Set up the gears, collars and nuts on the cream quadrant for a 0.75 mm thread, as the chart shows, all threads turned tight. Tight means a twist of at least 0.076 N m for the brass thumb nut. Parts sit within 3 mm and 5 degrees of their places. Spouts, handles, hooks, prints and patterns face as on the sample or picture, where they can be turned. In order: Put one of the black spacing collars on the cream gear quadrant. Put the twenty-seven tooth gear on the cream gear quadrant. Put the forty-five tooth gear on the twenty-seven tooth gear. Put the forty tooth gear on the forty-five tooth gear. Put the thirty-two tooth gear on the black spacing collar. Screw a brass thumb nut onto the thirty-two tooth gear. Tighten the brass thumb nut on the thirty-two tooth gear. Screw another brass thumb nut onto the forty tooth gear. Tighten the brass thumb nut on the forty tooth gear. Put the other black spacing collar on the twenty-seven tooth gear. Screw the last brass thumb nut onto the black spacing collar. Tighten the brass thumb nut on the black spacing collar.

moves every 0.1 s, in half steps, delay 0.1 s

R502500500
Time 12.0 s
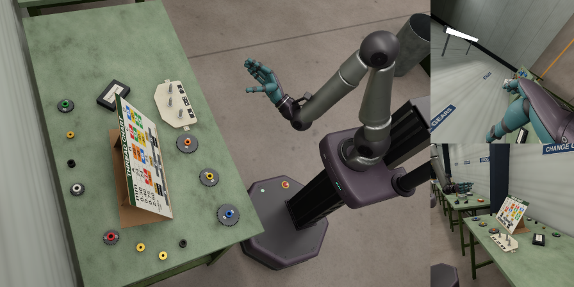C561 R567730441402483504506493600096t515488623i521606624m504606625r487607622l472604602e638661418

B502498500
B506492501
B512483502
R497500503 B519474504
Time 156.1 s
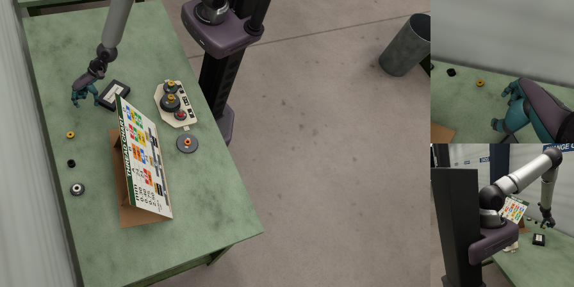C561 R420815445515590460403507478036t515512625i515582625m507544575r490540566l479539560e464696519

R471504359476476500500
R474504358476476500500
R476506357477474498500
R478508357477474498500
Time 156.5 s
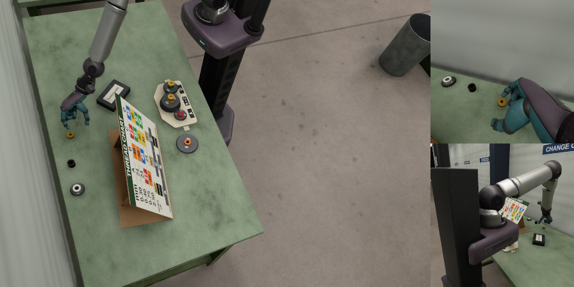C561 R415815421522584451407504464036t515512625i515582625m507544575r490540566l479539560e460711514

R481512370478476499500
R486522403482484501500
R491530439
R496524470
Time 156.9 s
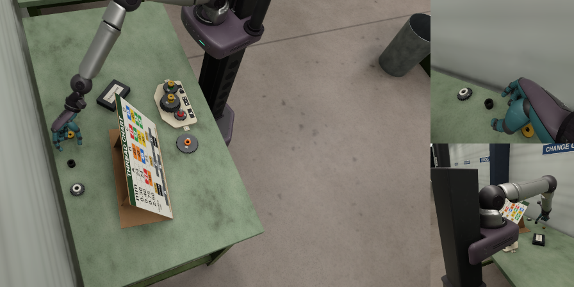C561 R413819403529579446412501453036t515512625i515582625m507544575r490540566l479539560e459727507

hold
hold
R501500503500500500500
R501498503
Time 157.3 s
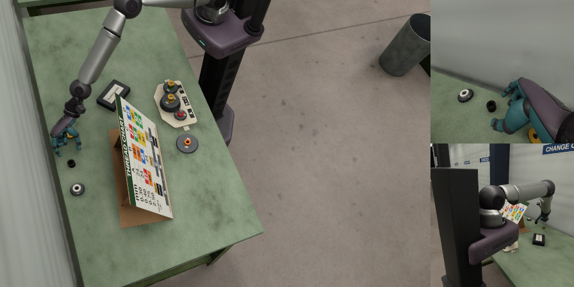C561 R412820401529579446412500453036t515512625i515582625m507544575r490540566l479539560e459730506

hold
Rt500503500i500498500
R502504490t500505500i500495500
R506512472t500505500i500495500
R510522460500498500500t500504500i500495500
R511528457t500504500i500495500
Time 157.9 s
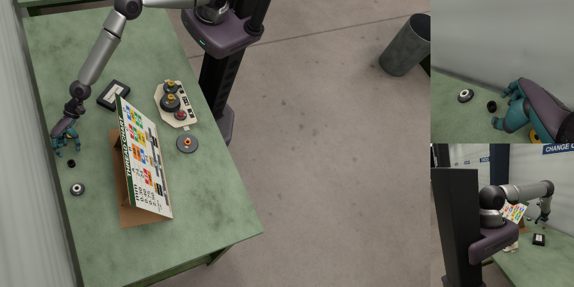C561 R413822399529579446412500453029t515516625i515577626m507544575r490540566l479539560e461733502

R509532467t500504500i500495500
R506534478t500504500i500495500
R504528491t500504500i500495500
R503520499t500505500i500494500
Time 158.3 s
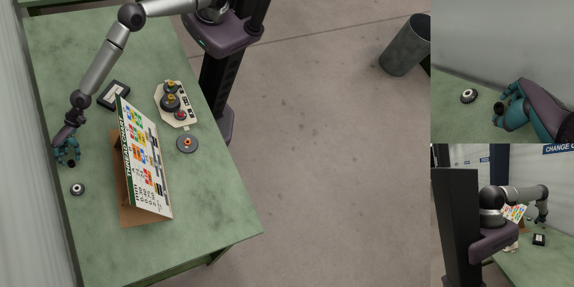C561 R414827393529579446412500452022t515521625i515571626m507544575r490540566l479539560e464740497

Rt500505500i500494500
R501504503t500505500i500494500
Rt500505500i500494500
Rt500502499i500497499
